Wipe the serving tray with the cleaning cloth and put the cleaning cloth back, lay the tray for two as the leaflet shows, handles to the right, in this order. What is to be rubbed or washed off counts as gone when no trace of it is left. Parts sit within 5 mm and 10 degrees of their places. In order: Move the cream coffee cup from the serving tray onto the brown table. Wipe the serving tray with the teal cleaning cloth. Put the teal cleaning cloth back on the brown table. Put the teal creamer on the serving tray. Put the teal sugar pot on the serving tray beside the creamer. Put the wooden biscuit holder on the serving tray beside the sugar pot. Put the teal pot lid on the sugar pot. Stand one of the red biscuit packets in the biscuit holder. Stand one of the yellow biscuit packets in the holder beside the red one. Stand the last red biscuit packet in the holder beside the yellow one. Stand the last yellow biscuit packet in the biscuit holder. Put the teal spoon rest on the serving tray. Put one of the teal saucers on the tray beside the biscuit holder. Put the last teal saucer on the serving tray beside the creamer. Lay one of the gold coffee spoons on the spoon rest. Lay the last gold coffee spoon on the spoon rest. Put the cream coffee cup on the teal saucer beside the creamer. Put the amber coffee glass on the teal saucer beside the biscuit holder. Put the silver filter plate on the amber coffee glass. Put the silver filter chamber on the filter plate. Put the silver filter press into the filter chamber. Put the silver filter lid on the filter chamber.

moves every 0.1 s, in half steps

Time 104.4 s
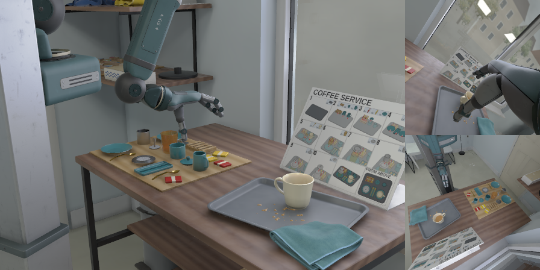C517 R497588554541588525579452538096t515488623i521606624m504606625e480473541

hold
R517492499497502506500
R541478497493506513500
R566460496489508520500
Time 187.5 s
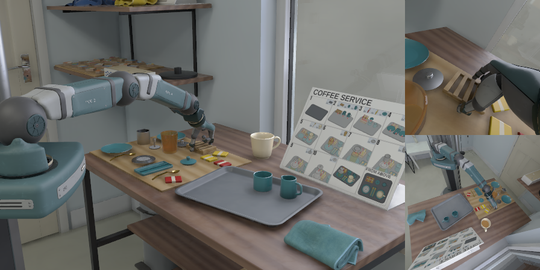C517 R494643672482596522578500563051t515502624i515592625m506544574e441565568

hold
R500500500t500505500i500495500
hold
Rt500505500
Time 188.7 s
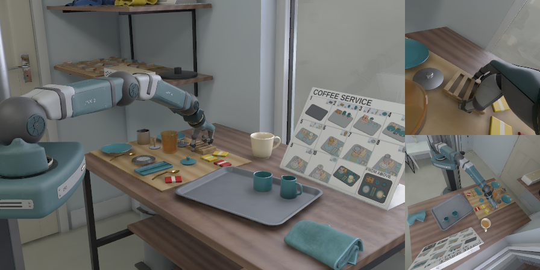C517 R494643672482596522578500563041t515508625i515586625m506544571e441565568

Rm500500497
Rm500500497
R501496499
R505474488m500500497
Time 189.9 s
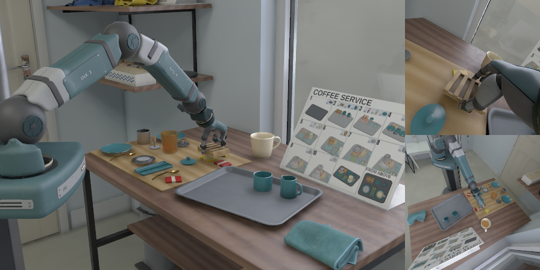C517 R506634637487597522585500553042t515509625i515586626m507545563e446531554

R537500393496512499500
R539500394496512499500
R539500394496514499500
R537500393497514500500
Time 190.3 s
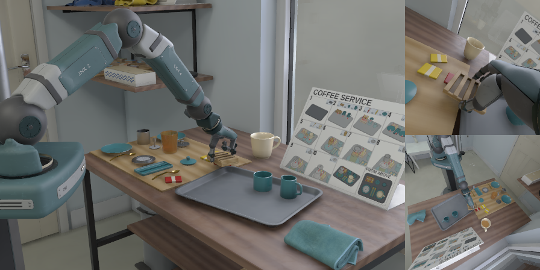C517 R514634615490597521589500545042t515509625i515586626m507545563e450523545

R537500395497514500500
R535508404497512500500
R530514418497510500500
R519516447499506499500
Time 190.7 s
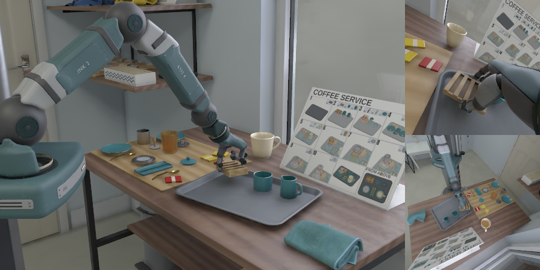C517 R520636597492598520593500537042t515509625i515586626m507545563e453519537

R509512476
R504508493
R501504499499500501500
hold
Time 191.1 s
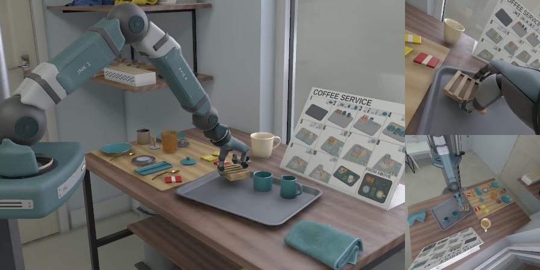C517 R520638595492598520593500537042t515509625i515586626m507545563e454519536

hold
R500500500
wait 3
R499514499500502500500
R499528499501502501500
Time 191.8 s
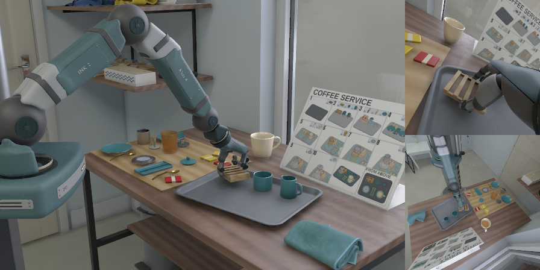C517 R520639595492598520593500537042t515509625i515586626m507545563e454520537

R499532499
R500522500497498500500
R500512503494492497500
R502504504491486495500
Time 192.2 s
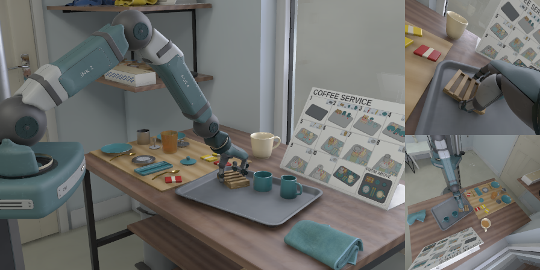C517 R520644595492598517592501539042t515509625i515586625m507545563e456524538

R502500504487480493500
R500498506486478492500
R502498507486476492500
R502500507486476492500
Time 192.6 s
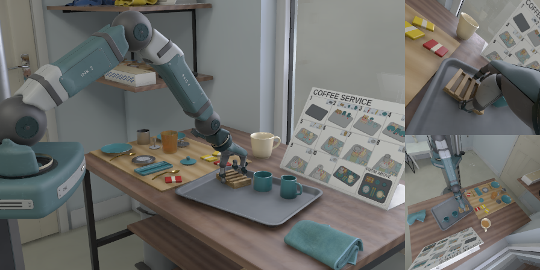C517 R521644596496600506584501554042t515509625i515586625m507545563e456524539

R503500506487476491500
R503500506487476491500
R500500506487476491500
R500500506488476489500
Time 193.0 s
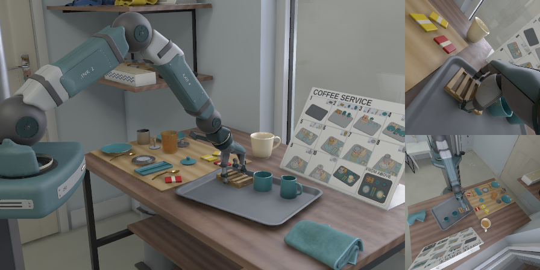C517 R521644597501600497575501566042t515509625i515586625m507545563e456525540

R500500506488478489500
R500500506490480490500
R500500503493486493500
hold
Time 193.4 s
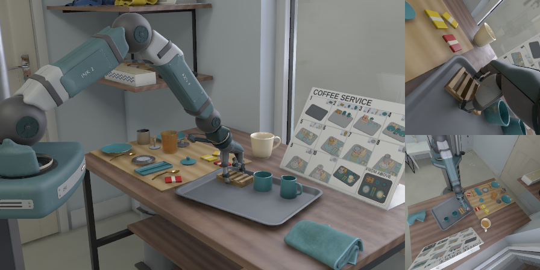C517 R522644598509599491566501576042t515509625i515586625m507545563e455525541

R500498500499498499500
hold
hold
R500500500500498500500
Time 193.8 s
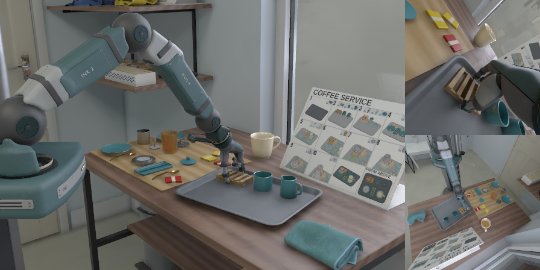C517 R522644598510599490565501576042t515509625i515586625m507545563e455525541

hold
R500500500500500500500
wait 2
Rt500505500i501494500
Rt501500500i500499500
Rt500498500i500502500
Rt500496500i500504500
hold
